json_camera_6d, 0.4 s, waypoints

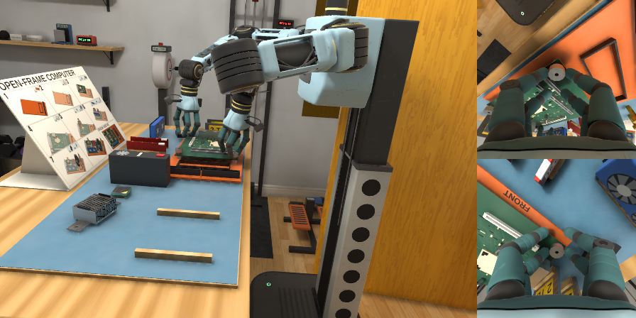R -194 -101 1208, -13 94 30, -61 -32 73, 21, tips 19 -19 131, 19 19 131, -19 20 131, -19 -19 131. L -24 -29 1042, -22 86 46, -61 24 -75, 22, tips 19 19 131, 19 -19 131, -19 -15 130, -19 14 130. Base. Camera 396, 6 -93 -35
{"right": {"position": [-0.194, -0.101, 1.208], "rotation": [-0.781, 0.089, -0.618, -0.610, -0.320, 0.725], "gripper": 0.021, "thumb": [0.019, -0.019, 0.131], "index": [0.019, 0.019, 0.131], "middle": [-0.019, 0.020, 0.131], "ring": [-0.019, -0.019, 0.131]}, "left": {"position": [-0.024, -0.029, 1.042], "rotation": [0.760, 0.447, -0.473, -0.611, 0.241, -0.754], "gripper": 0.022, "thumb": [0.019, 0.019, 0.131], "index": [0.019, -0.019, 0.131], "middle": [-0.019, -0.015, 0.130], "ring": [-0.019, 0.014, 0.130]}, "base": [0.000, 0.000, 0.000]}

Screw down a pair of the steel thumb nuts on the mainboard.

{"right": {"position": [-0.197, -0.103, 1.214], "rotation": [-0.944, -0.031, -0.330, -0.298, -0.356, 0.886], "gripper": 0.013, "thumb": [0.019, -0.015, 0.130], "index": [0.019, 0.012, 0.129], "middle": [-0.019, 0.013, 0.129], "ring": [-0.019, -0.011, 0.128]}, "left": {"position": [-0.020, -0.030, 1.047], "rotation": [0.508, 0.515, -0.690, -0.844, 0.137, -0.519], "gripper": 0.004, "thumb": [0.019, 0.011, 0.128], "index": [0.019, -0.007, 0.127], "middle": [-0.019, -0.006, 0.127], "ring": [-0.019, 0.005, 0.127]}, "base": [0.000, 0.000, 0.000]}
